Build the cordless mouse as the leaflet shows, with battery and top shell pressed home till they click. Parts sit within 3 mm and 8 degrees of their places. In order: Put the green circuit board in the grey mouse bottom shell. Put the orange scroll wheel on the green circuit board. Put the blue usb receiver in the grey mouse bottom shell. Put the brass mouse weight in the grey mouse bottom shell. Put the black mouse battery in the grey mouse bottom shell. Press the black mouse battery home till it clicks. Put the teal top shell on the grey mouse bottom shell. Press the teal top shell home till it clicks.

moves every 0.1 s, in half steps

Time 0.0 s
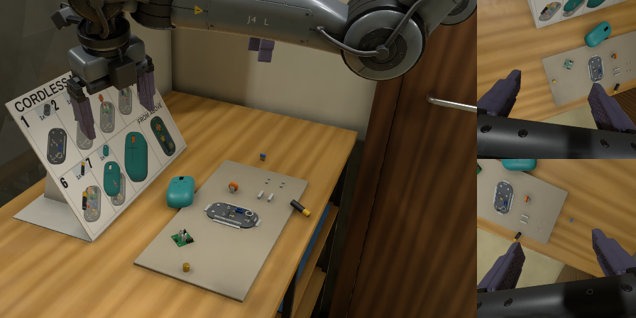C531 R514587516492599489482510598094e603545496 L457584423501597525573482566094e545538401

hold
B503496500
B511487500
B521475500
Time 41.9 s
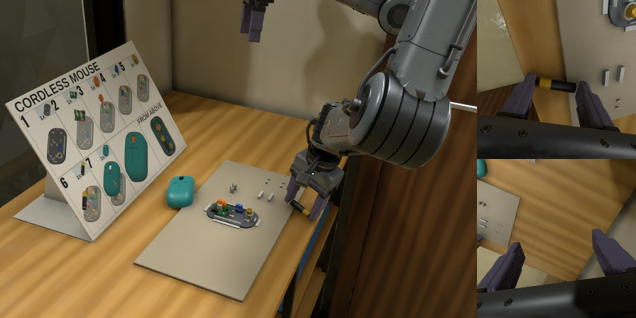C531 R510589558492599489482510598094e594562534 L541655468484598515428478566050e549558380

hold
hold
L500500500500500500494
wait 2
L500492500
L497480500499502502500
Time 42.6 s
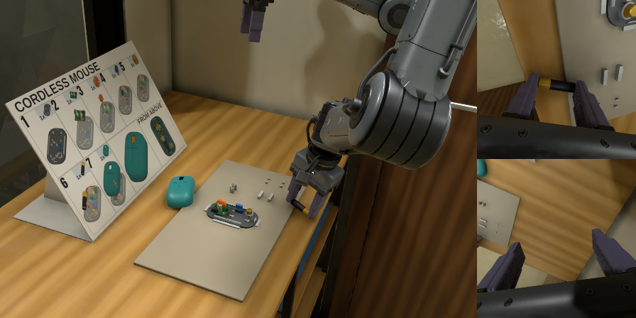C531 R510589558492599489482510598094e594562534 L541654468484597515428478566049e549558380

L494466498498510503500
L490456497498522503500
L482460494497540508500
L476472491494556513500
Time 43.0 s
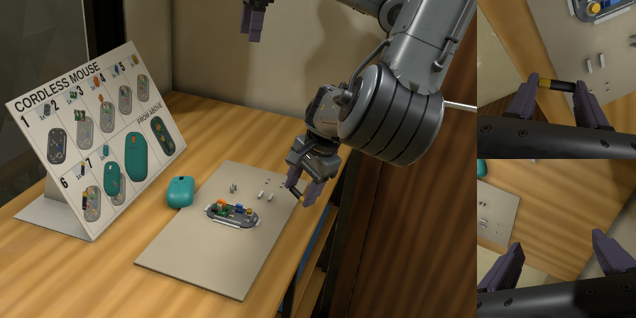C531 R510589558492599489482510598094e594562534 L538645467482597517447476581049e544555377

L472486490494568518500
L469496491492572519500
L467500490492572519500
L469500491491572518500
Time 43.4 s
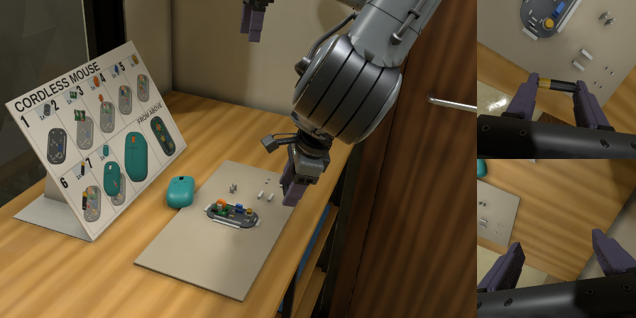C531 R510589558492599489482510598094e594562534 L531644465478595522501478598049e531548376

L469500488488572519500
L470500489486572517500
L469502488483572515500
L467500490480572512500
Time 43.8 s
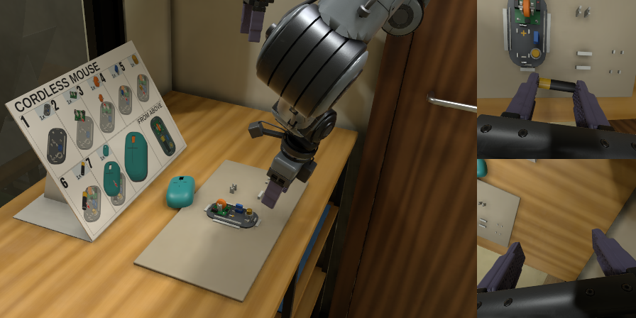C531 R510589558492599489482510598094e594562534 L524644462479595523556492583049e521541378

L469500491479572511500
L471500492478572508500
L470500489478572503500
L469500488476574499500
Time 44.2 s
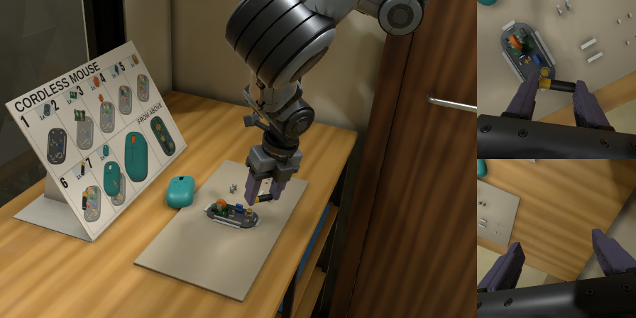C531 R510589558492599489482510598094e594562534 L517644460486598516592507539049e512535383

L467500490475574496500
L470500489477574494500
L472504490478572493500
L473510492482566491500
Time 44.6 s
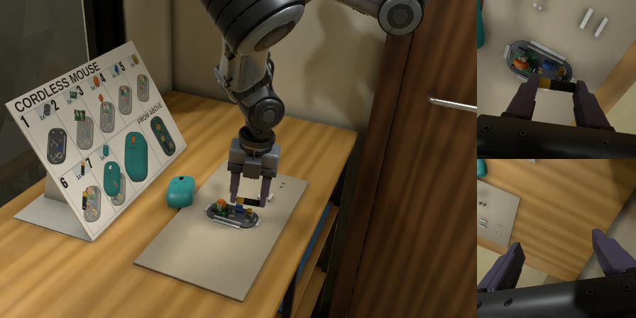C531 R510589558492599489482509598094e594562534 L510645458497600504598504483049e505530394

L479518494488550493500
L487522494494534495500
L495518496497518498500
L498510499
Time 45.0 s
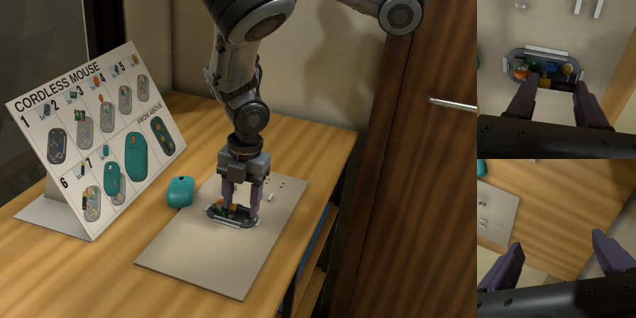C531 R510589558492599489482510598094e594562534 L508649457500600500592500461049e503529401

L500506500
hold
hold
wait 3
L500502500
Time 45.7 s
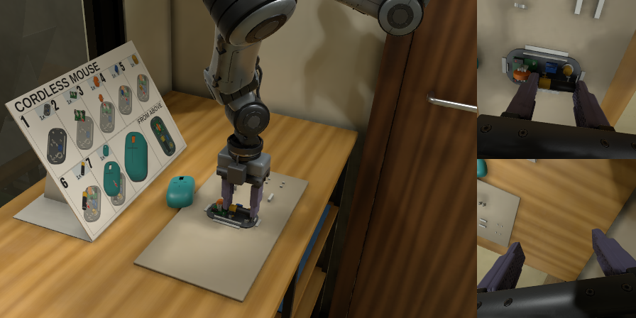C531 R510589558492599489482510598094e594562534 L508649457500600500592500462049e503530401

L500506500
L502508501
L502510501
L500512500
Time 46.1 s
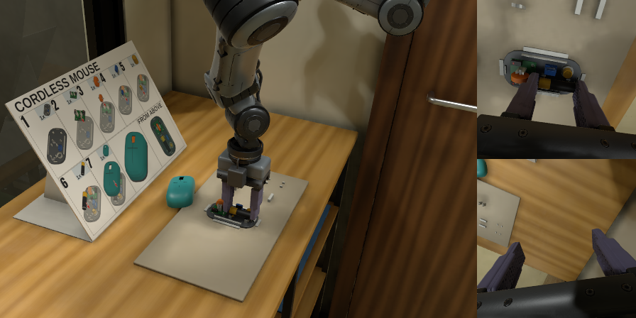C531 R510589558492599489482510598094e594562534 L508651457500600500592500462049e504531402

L498512499
L500512500
L500512500
L500512500
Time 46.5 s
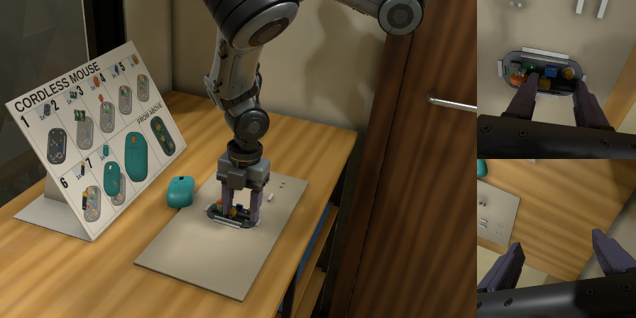C531 R510589558492599489482510598094e594562534 L508652457500600500592500462049e504531403

hold
hold
L500506500
L503502500500500500510
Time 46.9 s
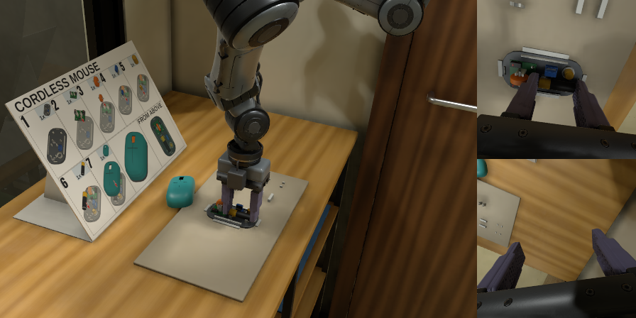C531 R510589558492599489482510598094e594562534 L508652457500600500592500462049e504531402

L503502500500500500503
hold
L503496500
L500492500
